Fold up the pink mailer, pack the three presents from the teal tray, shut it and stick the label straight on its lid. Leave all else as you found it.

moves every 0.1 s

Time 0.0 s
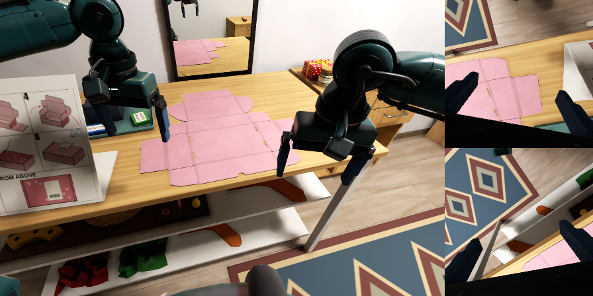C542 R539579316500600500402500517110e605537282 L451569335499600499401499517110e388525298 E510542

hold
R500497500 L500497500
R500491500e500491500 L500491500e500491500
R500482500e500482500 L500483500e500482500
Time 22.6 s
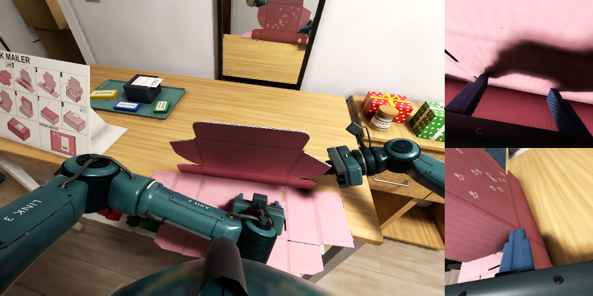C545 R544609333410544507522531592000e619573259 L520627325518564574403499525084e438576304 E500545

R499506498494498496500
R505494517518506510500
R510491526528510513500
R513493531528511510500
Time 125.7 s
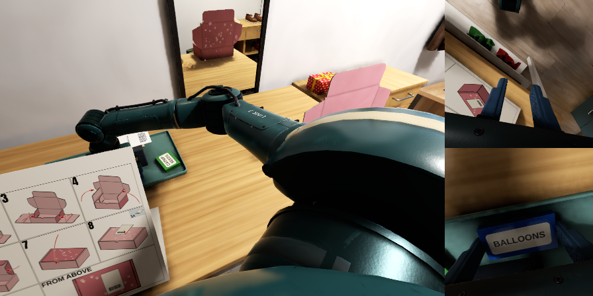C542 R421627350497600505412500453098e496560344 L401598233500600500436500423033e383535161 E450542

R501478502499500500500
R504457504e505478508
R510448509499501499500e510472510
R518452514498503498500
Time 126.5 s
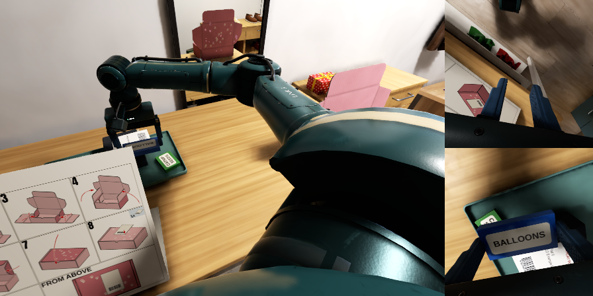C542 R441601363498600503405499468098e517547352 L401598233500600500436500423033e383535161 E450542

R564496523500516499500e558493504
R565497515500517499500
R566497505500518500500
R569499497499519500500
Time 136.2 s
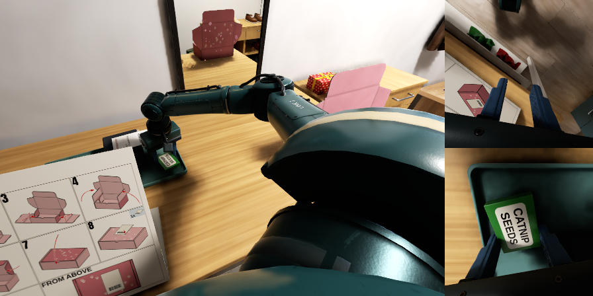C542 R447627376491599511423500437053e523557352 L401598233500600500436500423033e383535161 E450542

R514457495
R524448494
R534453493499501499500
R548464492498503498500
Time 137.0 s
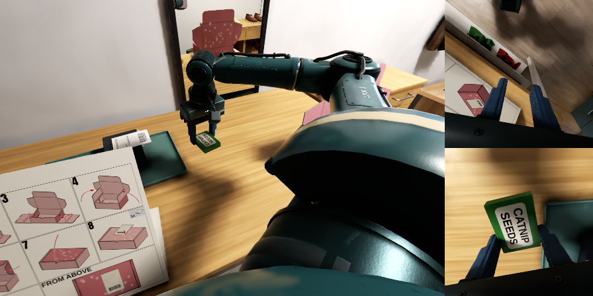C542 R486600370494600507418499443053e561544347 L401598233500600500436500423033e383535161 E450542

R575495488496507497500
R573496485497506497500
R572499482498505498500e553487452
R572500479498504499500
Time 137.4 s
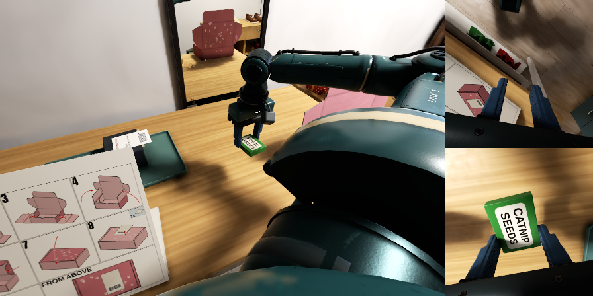C542 R518599364498600504413500451053e586538329 L401598233500600500436500423033e383535161 E450542

R571500478498504499500
R572501477499504499500
R570501478499504499500e528490434
R569501483499504499500e519495440
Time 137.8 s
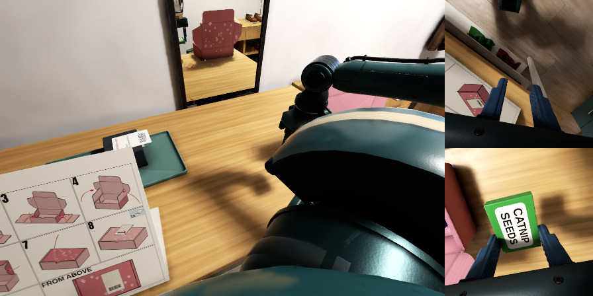C542 R549599354499600502410500456053e602532300 L401598233500600500436500423033e383535161 E450542

R565501492500503500500e511495450
R563502505e506499467
R559503517501501500500e502503487
R557504525502501500500e501505497
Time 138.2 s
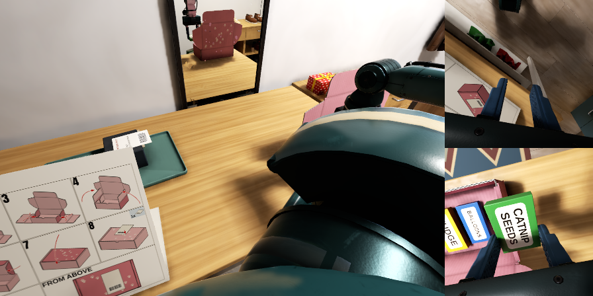C542 R577600355498600503409499459053e605532285 L401598233500600500436500423033e383535161 E450542

R555503528e500507506
R556503529502500500500
R551504527502500500500
R532502517502500500500
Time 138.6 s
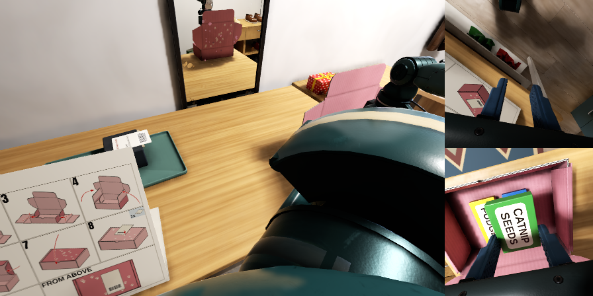C542 R601601366496600505409499459053e605535289 L401598233500600500436500423033e383535161 E450542

hold
hold
R499500501
R500503502
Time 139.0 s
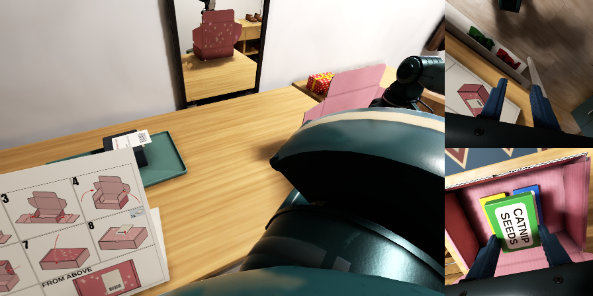C542 R603601368497600506409500459053e605535290 L401598233500600500436500423033e383535161 E450542

R499519508502500500500
R498534515504500501500
R498538516504500502500
R499534512503500501500
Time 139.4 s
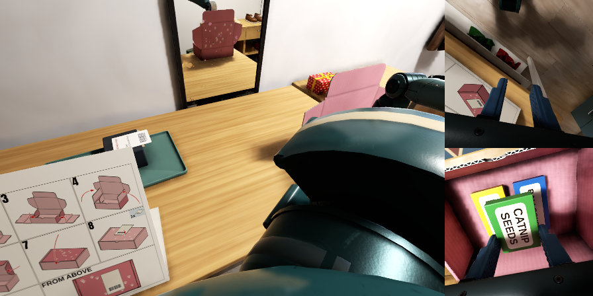C543 R603614373495599510409500459053e604540294 L401598233500600500436500423033e383535160 E450542

R499529508503500500500
R499524505502500500510
R500514503
R499504501500500501512
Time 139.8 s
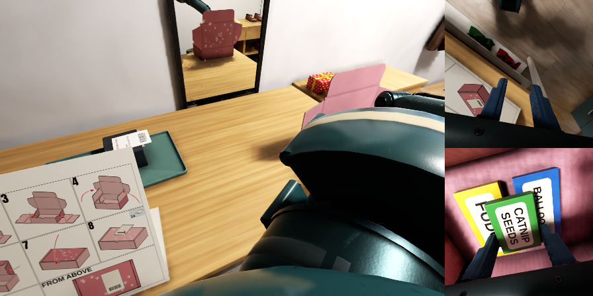C542 R603624376495599513409501459063e603544298 L401598233500600500436500423033e383535161 E450542

hold
R500496498
R500478494500500499500e503493489
R499458487499500499500e506486480
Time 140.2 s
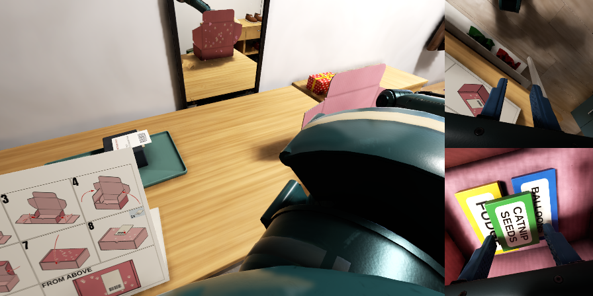C543 R602621374495599512409500459067e604544295 L401599233500600500436500423033e383535160 E450542

R492452478497500499500e505480477 Le500501499
R481456471496499498490e504480475
R465470470496498498500
R450482469496497499484
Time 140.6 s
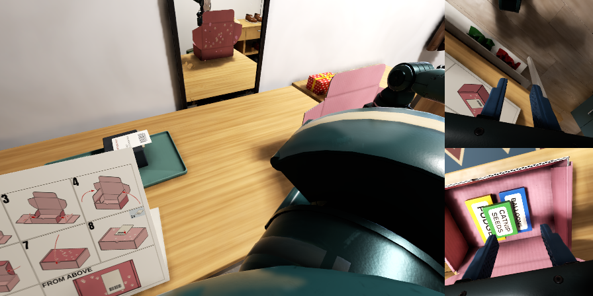C542 R594602363497600508409501458057e606535286 L401598233500600500436500423033e383535161 E450542

R441490469496496499500
R438494471497495499494e499494500
R436496475498495500500
R435497481499495501496
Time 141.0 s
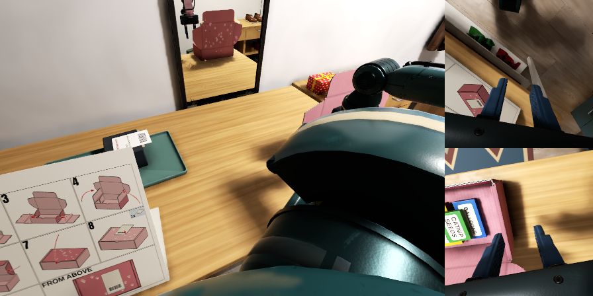C542 R567598351499600505412501452042e605531285 L401598233500600500436500423033e383535161 E450542

R435498486500495501500
R435499490500495501495e492507541
R434499493501495502500
R440499494501496502500
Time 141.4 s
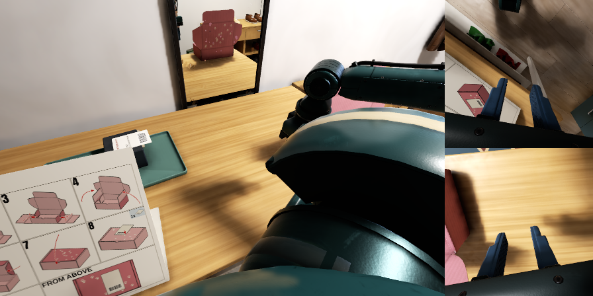C542 R539597347498600506416501445033e602533301 L401598233500600500436500423033e383535161 E450542

R463499495
R487500498500499501500
hold
hold
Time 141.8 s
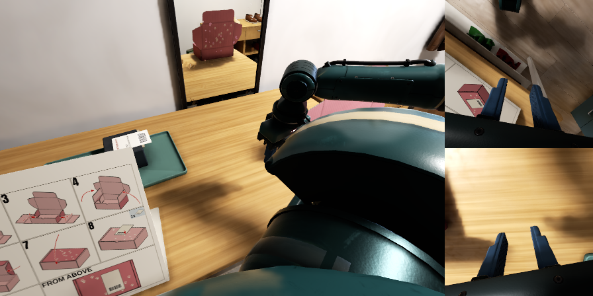C542 R529597345497600506417501444033e598533310 L401598233500600500436500423033e383535161 E450542

hold
B499498499
B497494496
B495489492
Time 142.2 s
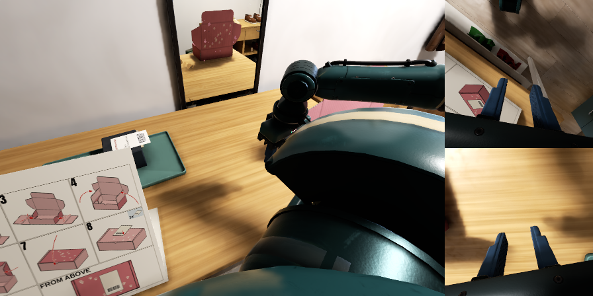C542 R530597345496600506417500444033e599533310 L401598233500600500436500423033e383535161 E450542

B493485489
B491481486
B489478484
B487474482
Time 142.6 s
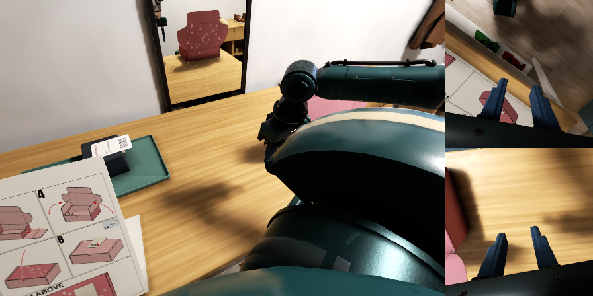C542 R530597345496600506417500444033e599533309 L401598233500600500436500423033e383535161 E450542

B486471479
B485469477
B484467476
B483465475
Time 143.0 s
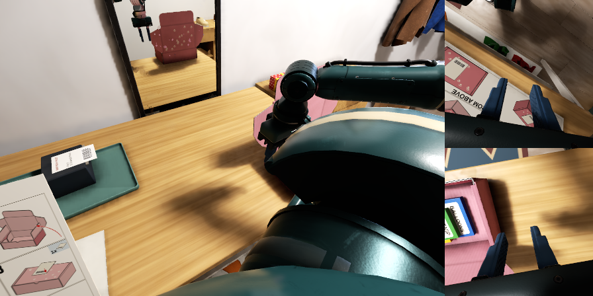C542 R530597345496600506417500444033e599533309 L401598233500600500436500423033e383535161 E450542

B482464474
B482464473
B482464473
B482463473
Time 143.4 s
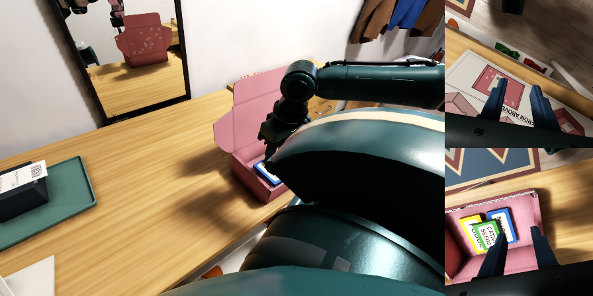C542 R530597345496600506417500444033e599533309 L401598233500600500436500423033e383535161 E450542

B482464474
B483466475
B484468476
B486470478
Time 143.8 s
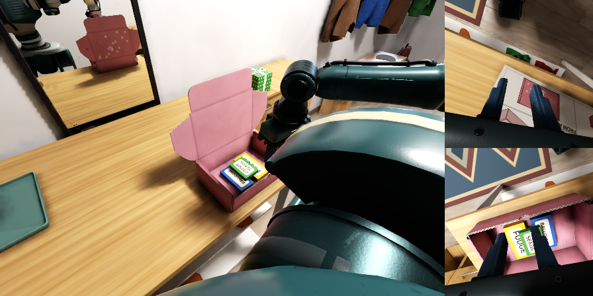C542 R530597345496600506417500444033e599533309 L401598233500600500436500423033e383535161 E450542

B487473481
B488475482
B490479485
B492483487
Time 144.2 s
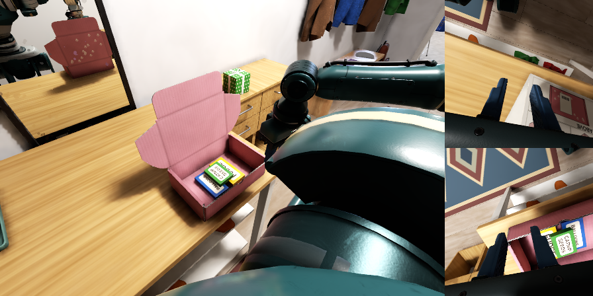C542 R529597345496600506417500444033e598533309 L401598233500600500436500423033e383535161 E450542

B494487490
B495491494
B497495497
B500497496
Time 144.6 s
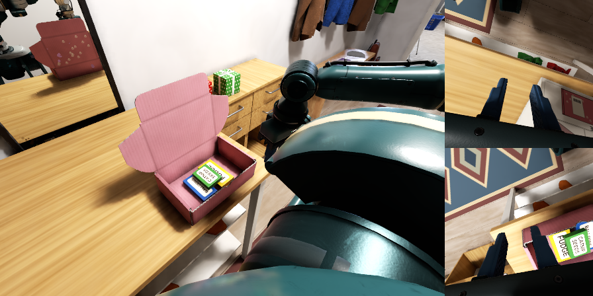C542 R529597345496600506417500444033e598533309 L401598233500600500436500423033e383535161 E450542

B502494489
B504488478
B505481467
B506476457
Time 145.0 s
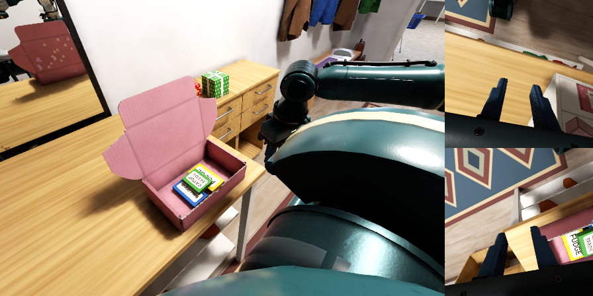C542 R530597345496600506417500444033e599533310 L401598233500600500436500423033e383535161 E450542

B507471449
B507468444
B507466440
B508466439
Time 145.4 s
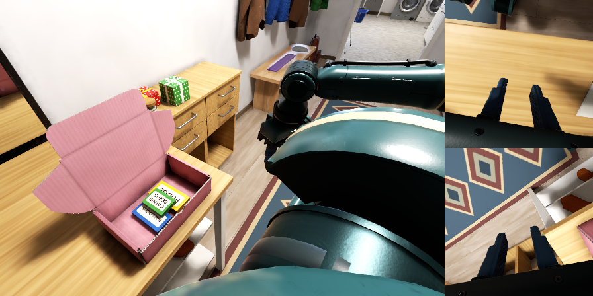C542 R530597345496600506417500444033e599533309 L401598233500600500436500423033e383535161 E450542

B508466439
B507468443
B506471449
B506476456
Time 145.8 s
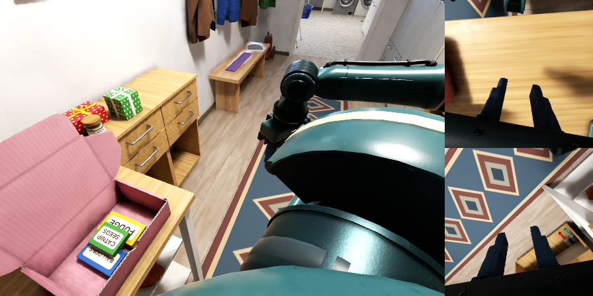C543 R530597345496600506417500444033e598533309 L401598233500600500436500423033e383535161 E450542

B505481465
B504487475
B502493487
hold
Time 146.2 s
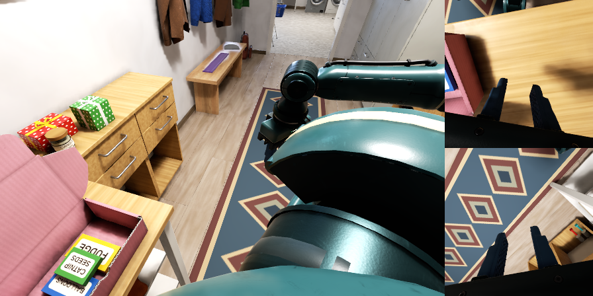C543 R529598345496600506417500444033e598533309 L401598233500600500436500423033e383535160 E450542

hold
hold
hold
hold
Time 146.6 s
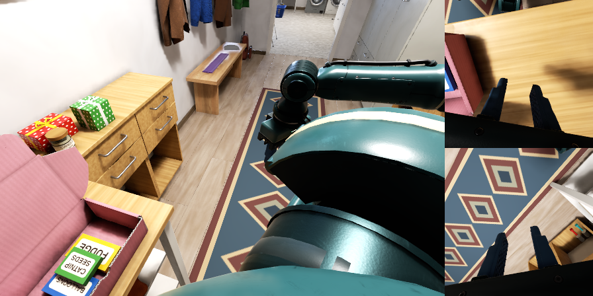C542 R530597345496600506417500444033e599533309 L401598233500600500436500423033e383535161 E450542

E508501
E530502
E563504
E596506
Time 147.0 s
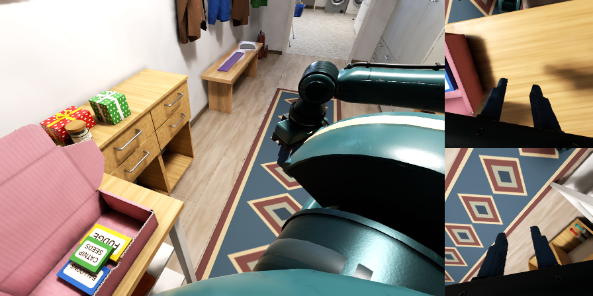C543 R542597341497600506412500453033e607533298 L402598244500600500428500431033e376535173 E456542

E620507
E629507
E622507
E601506
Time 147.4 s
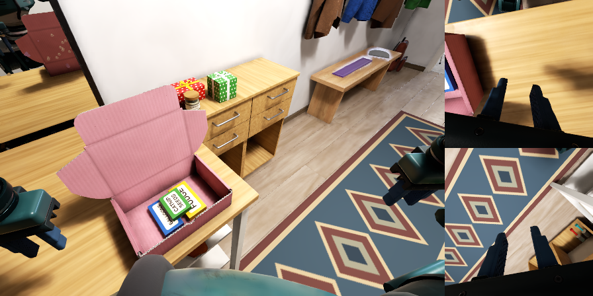C545 R593597303501600507400500504033e626533233 L422597290500600500403500477033e365534242 E487544

E566504
hold
hold
hold
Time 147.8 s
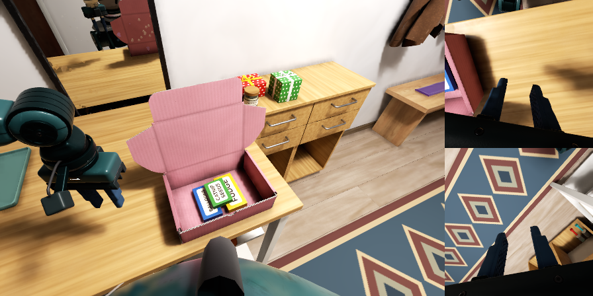C545 R607596279502600507404500526033e624532203 L438597305500600500400500499033e371534271 E500545

hold
hold
hold
R475500517498493504500 L500498501495486493503
R450500534496485507500 L500496502491472486506
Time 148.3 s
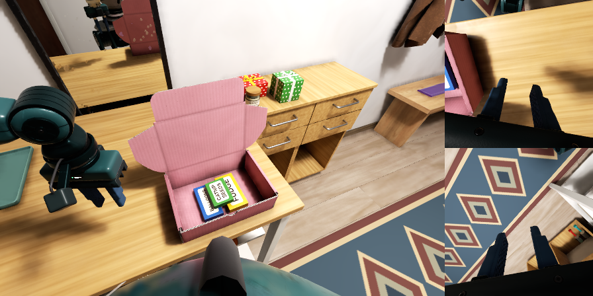C545 R603596282499600506403498523033e626533208 L438597305504600498400504491033e370534271 E500545

R441500541498483505500 L500495504489468484500
R443500541502483502500 L500494504489468484503
R443499542506483500500 L500494504489468484500
R443499544509483498500 L500494505489467484503
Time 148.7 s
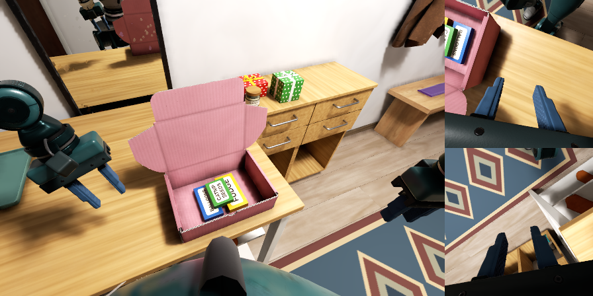C545 R577596300494600506400494496033e631540242 L438594307532594490421521443042e366537261 E500545

R444500543511483498500e486514570 L500494507490468484500
R443500543512483499500e480509566 L499493509490468484503
R442500542510484500500e472510564 L497493512489468483500
R442502538508486501500e467511558 L496493515489468483503
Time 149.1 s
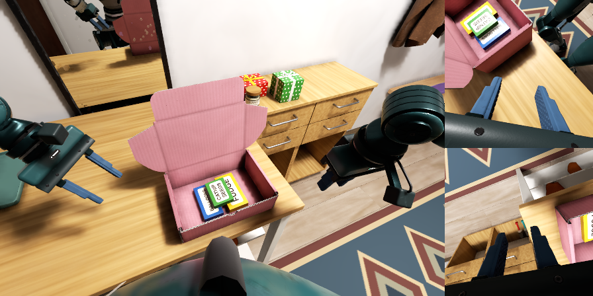C545 R552596319493598520404499471033e621546272 L438591311557582498464523410048e363539251 E500545

R443510528507490502500e466512548 L495493517489469483500
R446518518507495502497 L494493519490469483504
R458528513505499502500 L493494522491471483500
R472536511503500502495 L493494525492473484503
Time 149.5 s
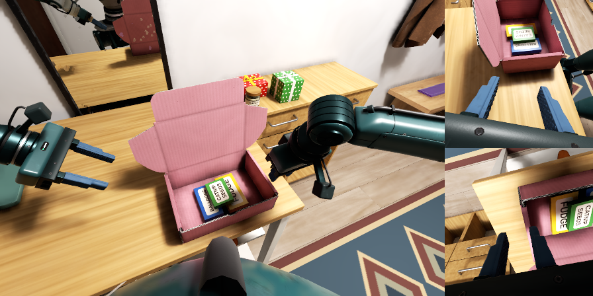C545 R529604328489596527407500462030e606553290 L435589319573566518514511402055e362541243 E500545

R486538510 L494496529494479486500
R495535508501500500487 L495498534497486488504
R499521505 L499501539500493490500
R500507502500500501487 L504502539502498492500
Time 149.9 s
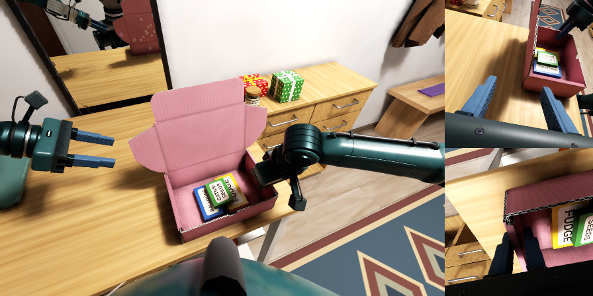C545 R524618331489595528408500462015e602560292 L433588334579553532538500407062e363542249 E500545

L514503531502500495500e508501533
R501501499500500500500 L524504520501500498505
L527502499
R501501499500500500496 L526501479
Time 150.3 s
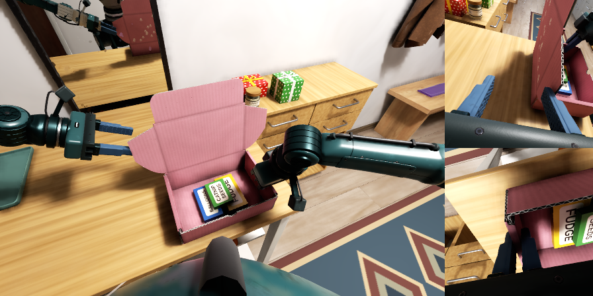C545 R525618331488595529408500462009e602560292 L442590342581549533538499407067e365543259 E500545

L528499473
L532499476
L536500485
L538500493
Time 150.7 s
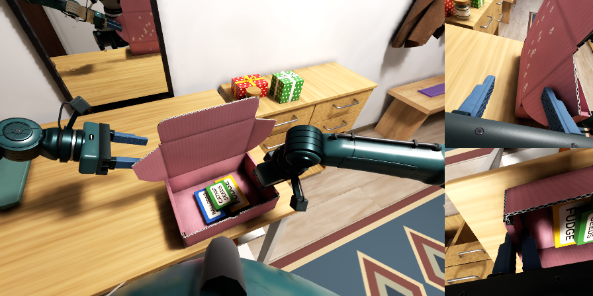C545 R525618331488595528408500461009e603560291 L455589333581549533538500408066e365542259 E500545

L536501502e510495528
L533502507500500499489e512494530
L525502510e512496525
L517501509500500500482e511495519
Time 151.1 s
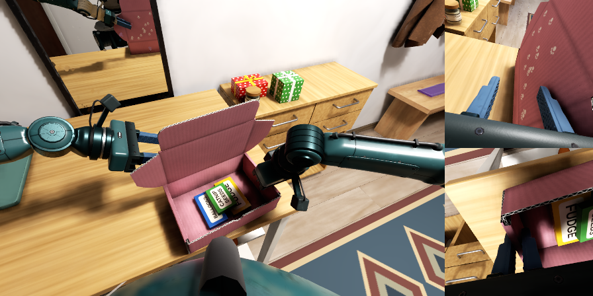C545 R525618331488595528408500461010e603560291 L467589336581549533538500408054e369540269 E500545

L511500505e506498512
L505501503500500500482e503499505
L502501501
L501501501
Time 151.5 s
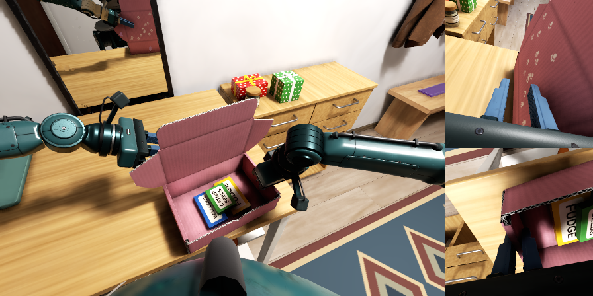C545 R525618331488595528408500460010e603560291 L470589337581549532537500407027e371539273 E500545

hold
L500501501500499500486
L501501501
L501501500500499500481
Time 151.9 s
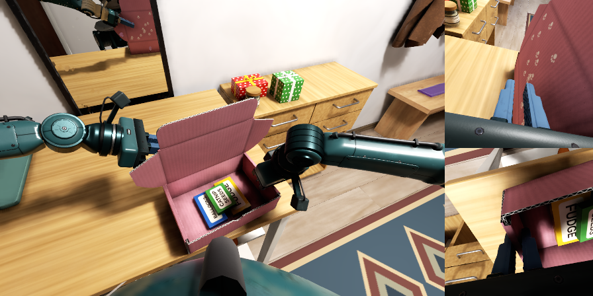C545 R525618331488595528408500460010e603560291 L470589337581549533537500407013e371539273 E500545

L501501500
L501501501
hold
hold
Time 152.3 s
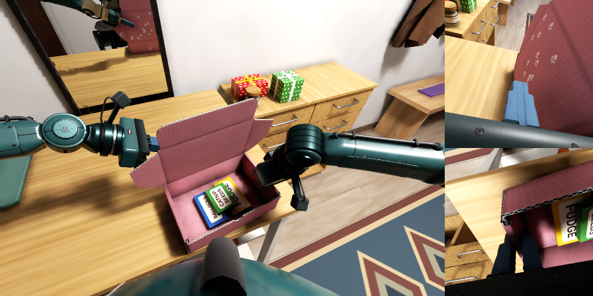C545 R525618331488595528408500460010e603560291 L470589337581549533537500407000e372539273 E500545

hold
L486502508500499500510
L470503516500499500518
L462504517
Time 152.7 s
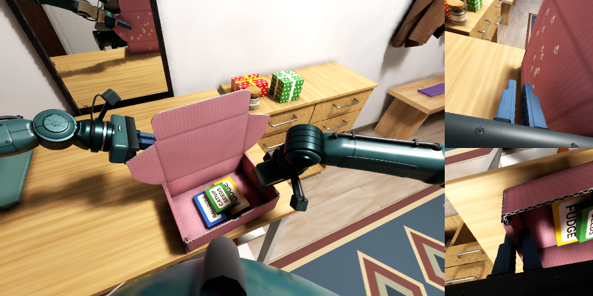C545 R525618331487595528408499461010e603560291 L462590341581549533538500407015e370542270 E500545

L462503513500500500522
L462504508
L461505505500500500521
L461505501
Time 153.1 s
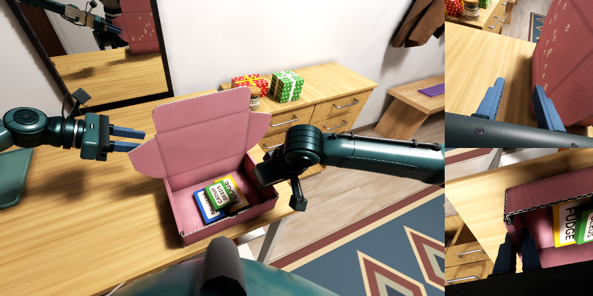C545 R525618331488595529408500461009e602560292 L445591344581548533538500407045e367545263 E500545

L463505499
L477503499
hold
hold
L501501500
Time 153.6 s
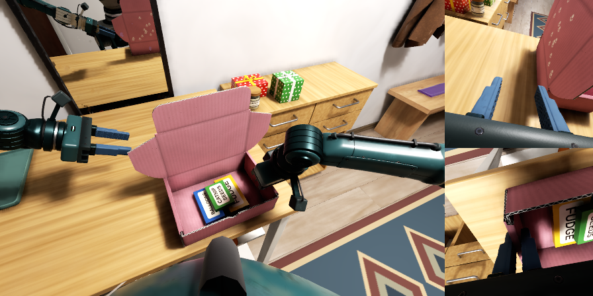C545 R525618331488595529408500461009e602560292 L437592344581548533538500407048e365545259 E500545

R500501501500501500510
R500501501500501500506
hold
hold
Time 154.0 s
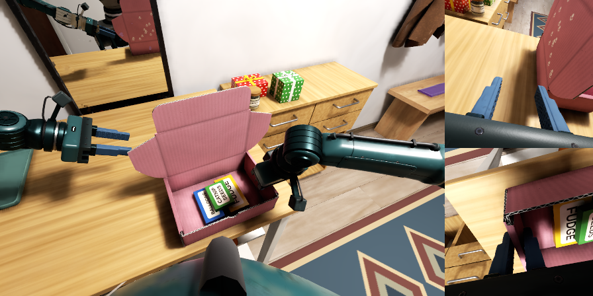C545 R525618332488595529407500462015e602560292 L437593344581548533538500407048e365545259 E500545

R500499500500500500511
hold
hold
hold
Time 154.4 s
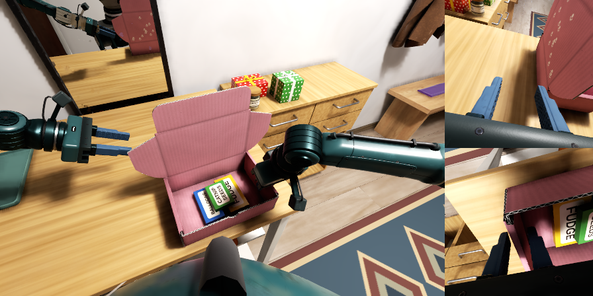C545 R525618332488595529407500462026e602560292 L437592344581548533538500407048e365545259 E500545

R500497499500500500504
R499479493
R495461486501500500500e503481504
R478465477502499501500
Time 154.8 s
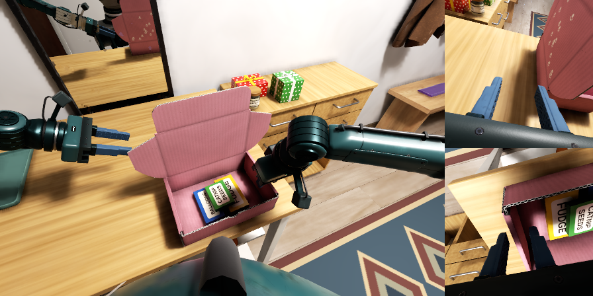C545 R524609328488595529407500462030e603556292 L437592344581548533538500407048e365545259 E500545

R458478470503498502500
R446488466505498502500
R442492465505499502500
R442497466504499502500e437508526
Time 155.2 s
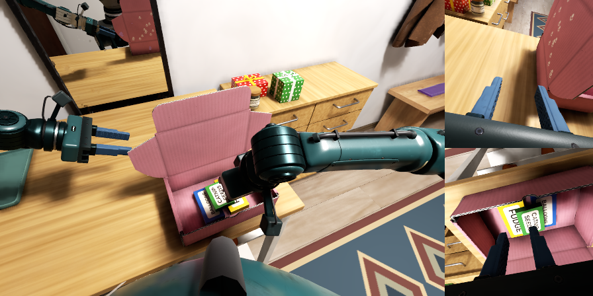C545 R502602314485592535408500460030e585557303 L437592344581548533538500407048e365545259 E500545

R443502468504500502500e433508520
R444506471504500502500e432511512
R448509474503500502500e438511505
R462518486502500502500 Le500497501
